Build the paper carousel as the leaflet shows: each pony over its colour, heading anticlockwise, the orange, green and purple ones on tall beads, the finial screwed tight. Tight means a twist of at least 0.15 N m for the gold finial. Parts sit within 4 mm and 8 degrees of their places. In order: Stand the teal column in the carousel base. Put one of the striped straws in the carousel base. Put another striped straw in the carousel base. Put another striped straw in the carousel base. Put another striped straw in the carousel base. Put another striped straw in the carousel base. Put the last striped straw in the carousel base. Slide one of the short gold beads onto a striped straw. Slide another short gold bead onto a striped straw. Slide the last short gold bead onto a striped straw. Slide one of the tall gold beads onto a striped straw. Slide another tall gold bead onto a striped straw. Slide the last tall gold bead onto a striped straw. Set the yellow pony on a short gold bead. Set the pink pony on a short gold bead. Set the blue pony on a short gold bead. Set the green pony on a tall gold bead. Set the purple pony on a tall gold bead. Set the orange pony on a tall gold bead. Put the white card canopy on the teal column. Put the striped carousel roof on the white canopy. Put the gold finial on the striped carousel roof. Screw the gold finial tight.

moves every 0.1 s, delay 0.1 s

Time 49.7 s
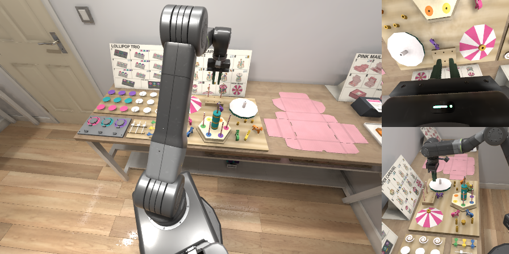C550 R534621432500600499401500514018e495531351

R487510542
R490513531
R494513518
R498508507
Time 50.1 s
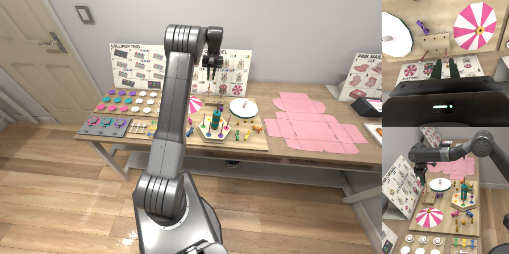C550 R530626448500600499401500514018e494545364

hold
hold
hold
R500506498
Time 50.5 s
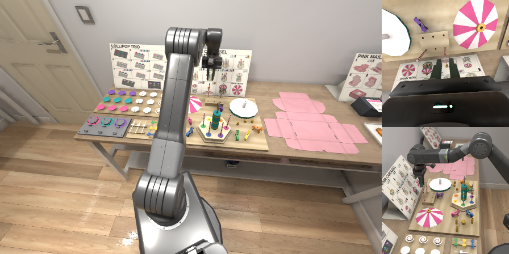C550 R529627450500600500401500514018e494547366

R500514498
R500519498
R500519498
R499515498
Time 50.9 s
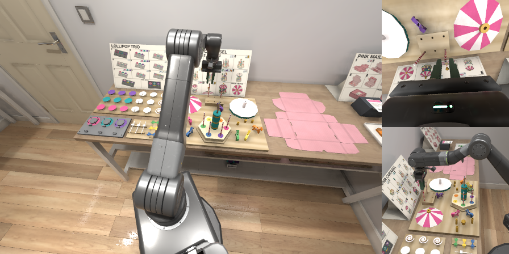C550 R530634449500600500401500514018e494548367

R499510498
R499504499
hold
R500499499500500500488
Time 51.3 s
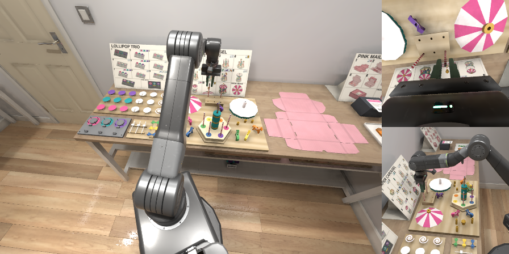C550 R529638449500600500401500514018e495549368

hold
hold
hold
R499497499
R499489499
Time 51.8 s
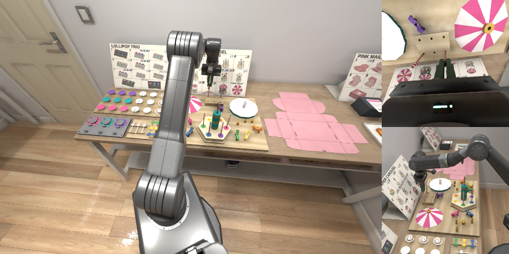C550 R530638449500600500401500514005e495549368

R499479498
R500472496501501500500
R501469492
R504471480500503500500
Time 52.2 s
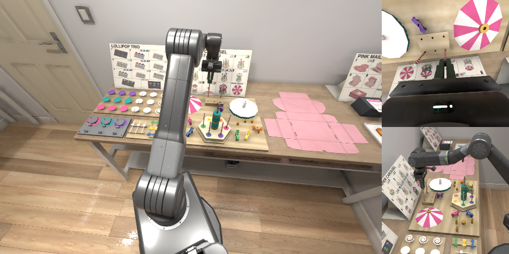C550 R530631449500600500401500515005e494547366

R507476466500505500500
R510483456500506500500
R512490450500507500500
R512497448499507500500
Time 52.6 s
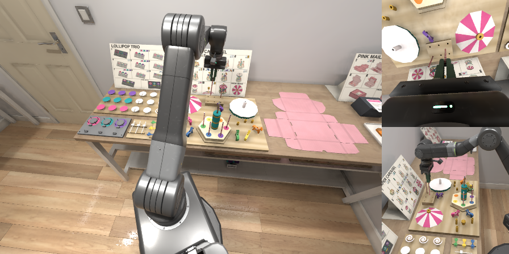C550 R532621436500600501402500521005e494535355

R511500448499507500500
R511503448499508500500
R512504448500508500500
R511508450500506500500
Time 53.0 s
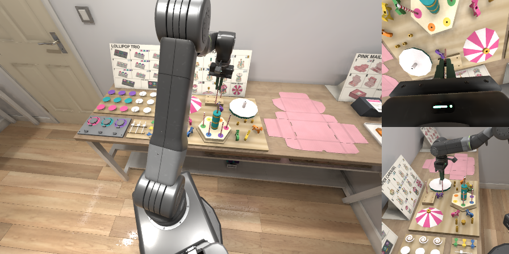C550 R537621414500600500405500532005e495524341

R510511454499505499500
R507514467
R503514481500502500500
R501509492
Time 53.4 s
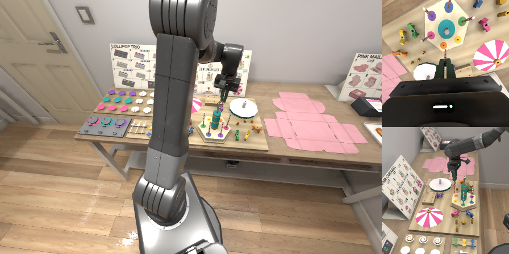C550 R541626396500600500408500539005e496518332

R500503497
hold
hold
hold
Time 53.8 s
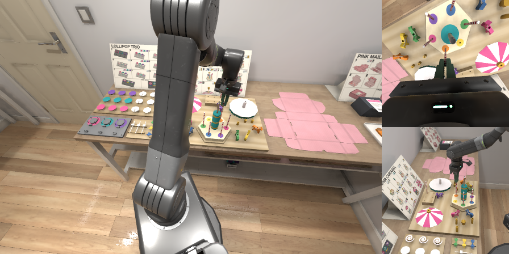C550 R542628394500600500408500540005e496519331

hold
R499500499
R499502499
R499504499
R499504499
R500504499
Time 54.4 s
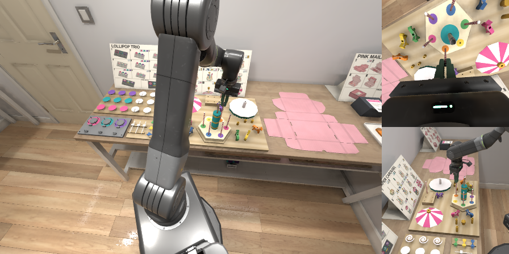C550 R542629394500600500408500540005e497519332

R500504498
R499504498
R499504499
R499504500
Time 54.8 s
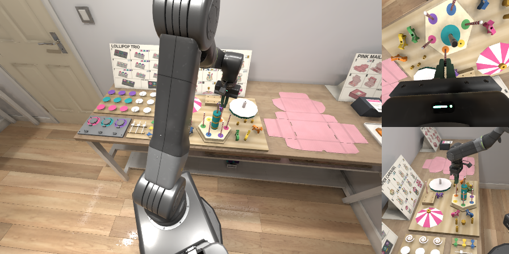C550 R542632394500600500408500540005e497519332

R500504500
R499504499
R499505499
R499504499
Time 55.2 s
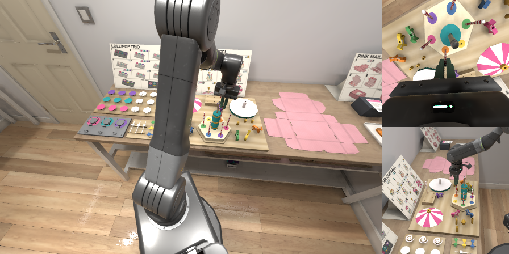C550 R542634394500600500408500540005e497520334

R500504499
R500503499500500500510
hold
hold
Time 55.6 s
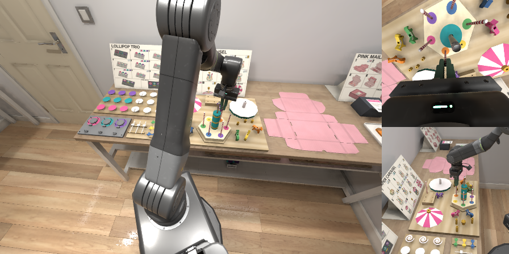C550 R542636394500600500408500540005e498521335

hold
hold
hold
hold
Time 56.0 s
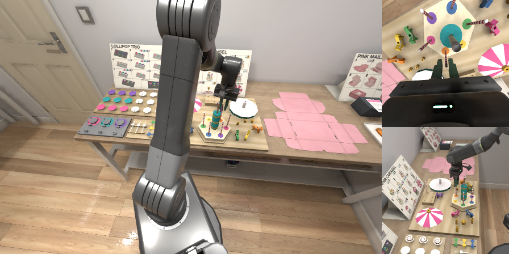C550 R542636394500600500408500540015e498521335

R499497499
R499487499
R500476500
R501469507
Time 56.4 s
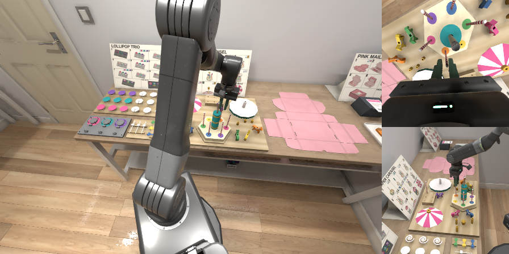C550 R542634394500600500408500540015e497520333

R502468518500500500503
R504475534
R506484546
R507492552
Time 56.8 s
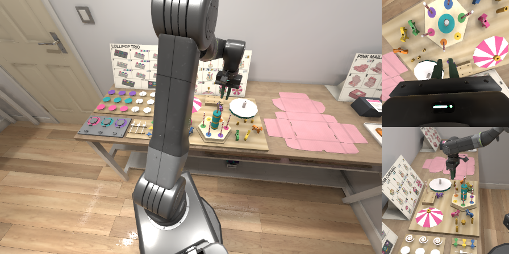C550 R543621402500600500408500540015e497520334

R507497554
R506502554
R506505553
R507508552
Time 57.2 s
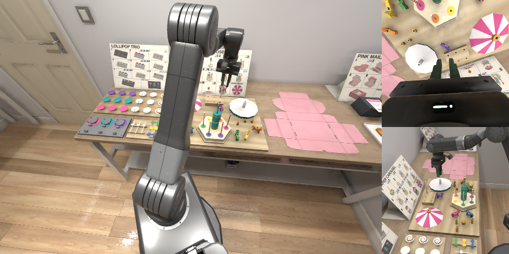C550 R547620425500600500408500540018e501532350

R507511548
R504515534
R502515519
R501509507
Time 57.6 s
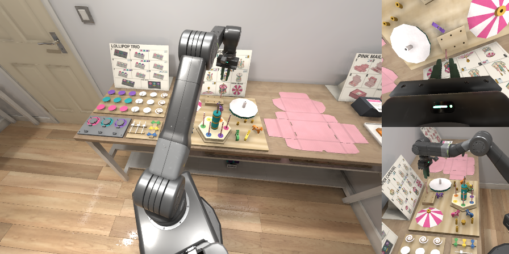C550 R549625445500600499408500540018e504550365

hold
R500499499
hold
R500500499
R500506498
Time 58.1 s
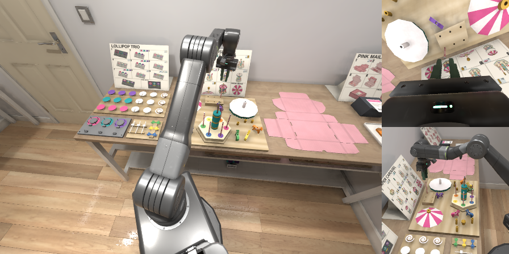C550 R550627447500600500408500540018e505552368

R500513497
R500518497
R500519498
R500515499
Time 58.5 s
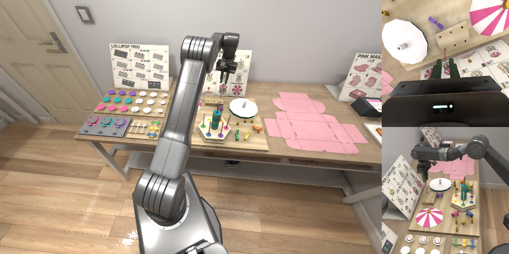C550 R550633447500600500408500540018e505553368

R499510499
R499504499
hold
hold
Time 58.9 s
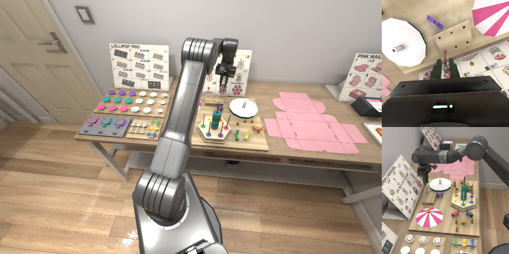C550 R550638447500600500408500540018e506555369

R500499498500500500488
hold
hold
R499499499
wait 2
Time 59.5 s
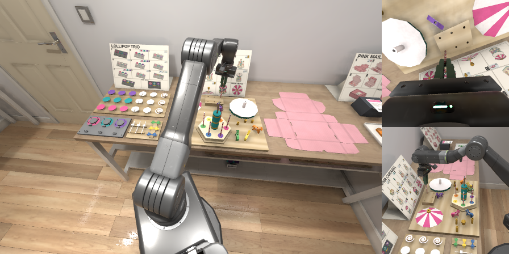C550 R550638447500600500408500540005e506555369

R500494499
R500484499
R499475498
R498470495
R494469487
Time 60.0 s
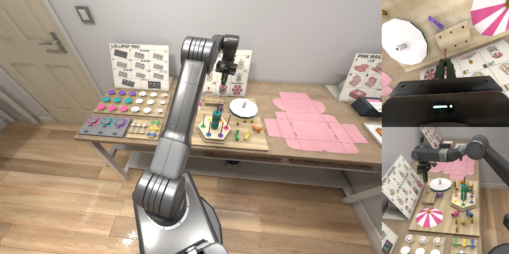C550 R550632447500600500408500540005e505553368

R488473474
R483479463
R480487455
R478494452
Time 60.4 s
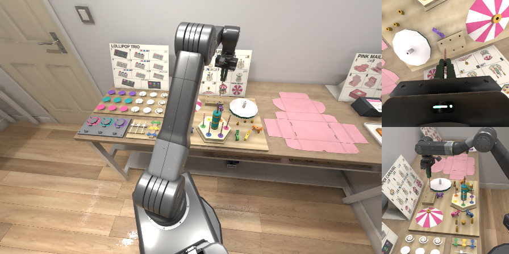C550 R546621437500600500408500540005e501540358

R477498451
R477501451
R478503452
R478506453
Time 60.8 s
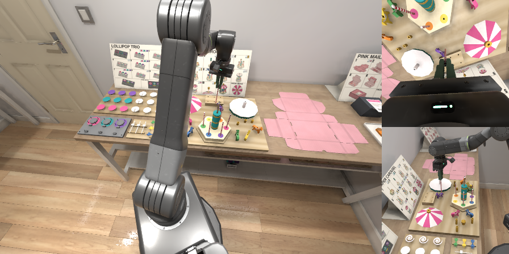C550 R536621417500600501408500540005e495525342

R479510454
R483513462
R489515476
R494512488
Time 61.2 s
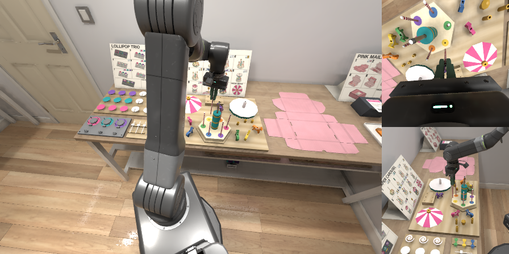C550 R528625399500600501408500540005e490517330

R497506495
hold
hold
hold
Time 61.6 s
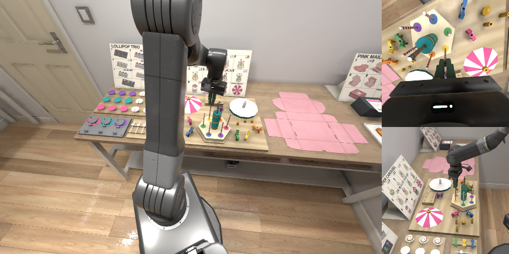C550 R526628396500600500408500540005e489516329

R500500499
R500502500
R500504500
R499505499
R499504499
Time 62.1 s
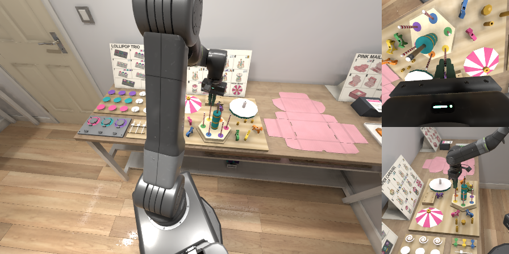C550 R526630396500600500408500540005e490517330

R499504499
R499504499
R499504499
R500504499
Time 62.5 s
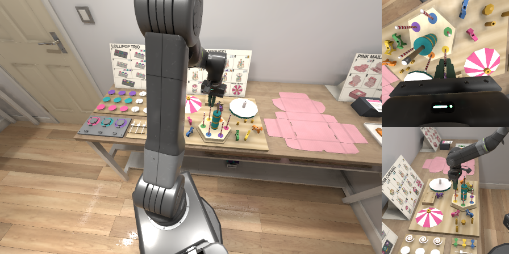C550 R526632396500600500408500540005e490517331

R500504499
R499504499
R499504499
R499504499
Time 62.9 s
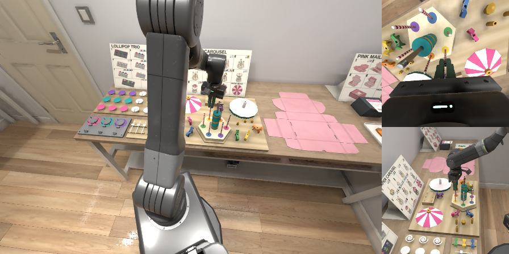C550 R526634396500600500408500540005e490518332

R499504499
R499503499500500500514
R500501499500500499510
hold
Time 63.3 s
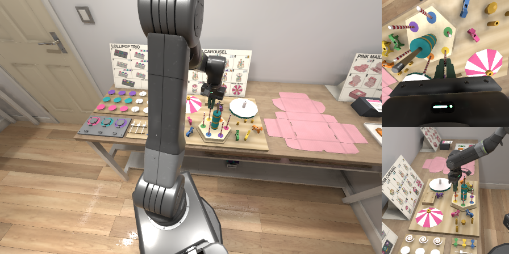C550 R526636396500600500408500540005e490519334

hold
hold
hold
hold
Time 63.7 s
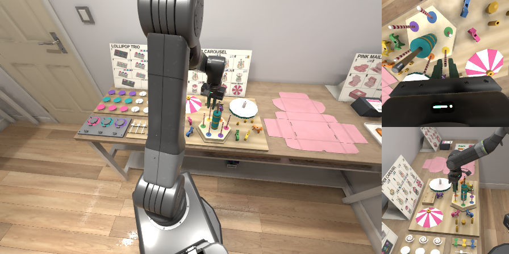C550 R526636396501600500408501540015e490519334

hold
hold
R499489499
R499479499
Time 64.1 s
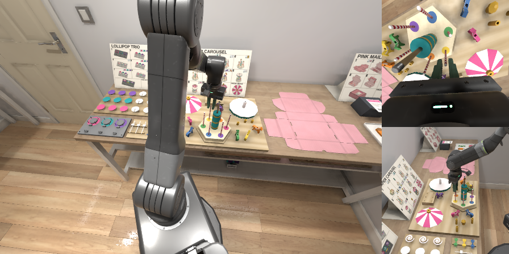C550 R526636396501600500408501540015e490519334

R501478501500500501500
R505486505
R510501511498502501500
R514514517496503501512
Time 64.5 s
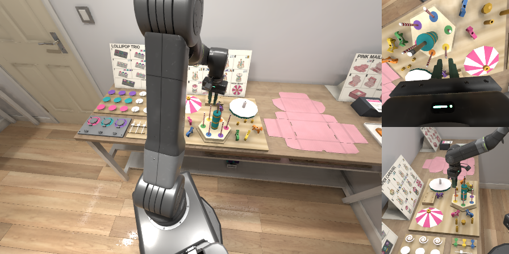C550 R528628398500600500408500540015e490517331

R519526521495504502500
R524531521494506503500
R531528517493507504500
R539521511492507504500
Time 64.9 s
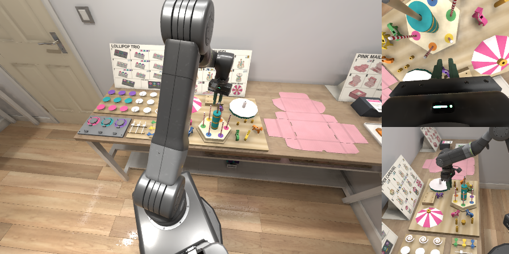C550 R537640406495599491412500547021e497527345

R544512502492506504500
R546505492493506505500
R543503480493507505500
R537507471493507504500
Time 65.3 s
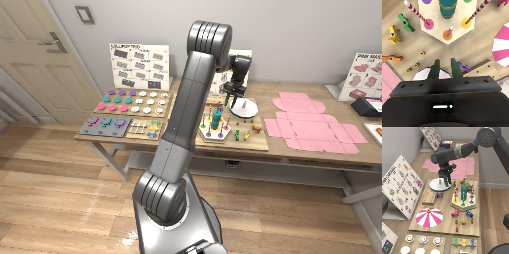C550 R556645406486597480417499555027e511540355

R529514468494505503500
R521518469496504503500
R512520479
R506518489499501501500
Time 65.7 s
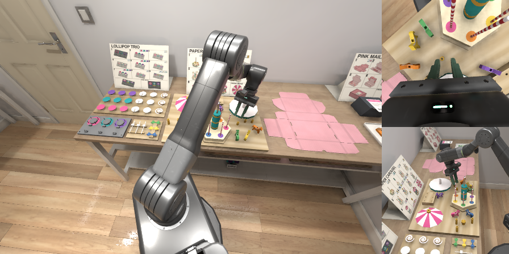C550 R567651393479594474421499562027e522546354

R501511496
hold
R499499499
hold
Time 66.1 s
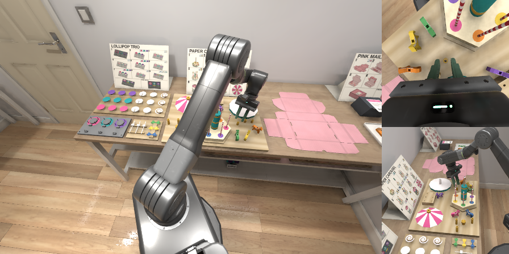C550 R568655392478594474421499562027e524548355

R500501500
R500509500
R499517499
R499518499
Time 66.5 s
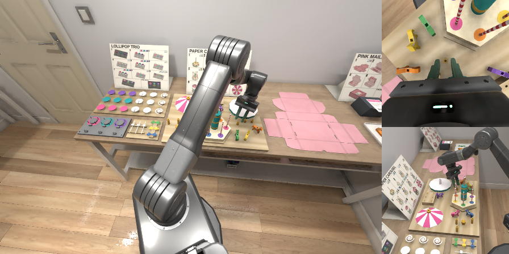C550 R568658392479594474421499562027e525549355

R499514499
R500507499
hold
hold
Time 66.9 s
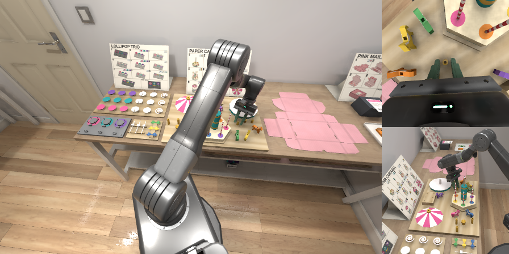C550 R568663392479594474421499562027e526552357

R499499499500500499483
hold
R499499499500500500500
hold
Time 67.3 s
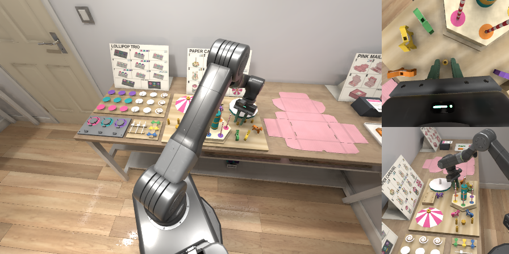C550 R568663392479594474421500562019e526552357

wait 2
R500498499
R499489499500501500500
R499478499500502500500
R496465498500504500500
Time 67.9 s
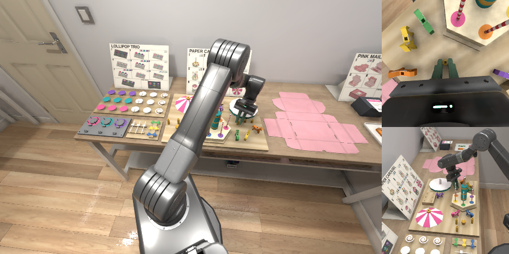C550 R568662392479594474422500562013e526551356

R494457496500506500500
R489453493500508500500
R484454489500510500500
R478457486500510500500
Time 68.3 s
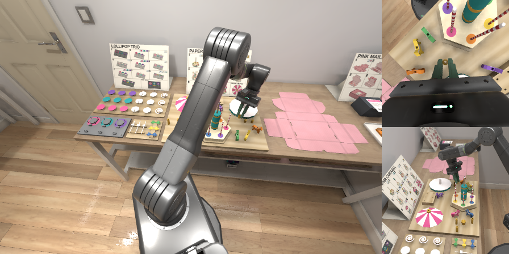C550 R566645391477594476427500569013e521542350

R474461484500510501500
R474468484499508501500
R477476485499505501500
R483489489500503500500
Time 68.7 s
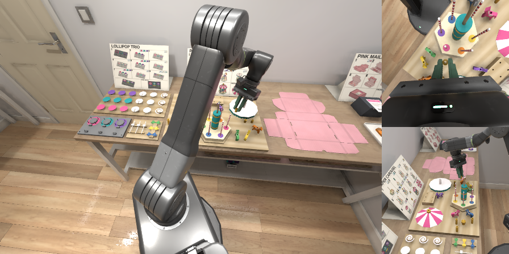C550 R556628385474594479438500578013e513529340

R490498493500502500500
R495501496
hold
hold
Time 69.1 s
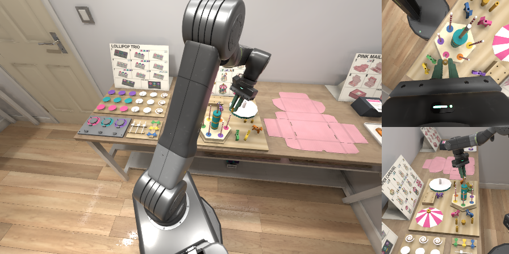C550 R551626382473594480440500580013e510525336

hold
R499500498
R497501497
R496501496
R496501496
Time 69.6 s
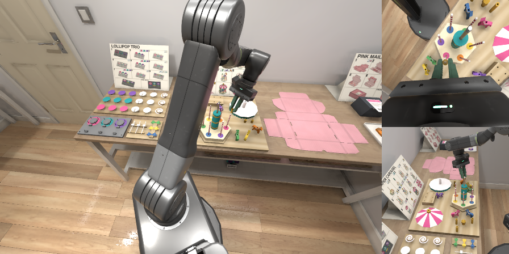C550 R550627381473594479440500580013e509525336

R497502497
R498504498
R499504498
R499504498
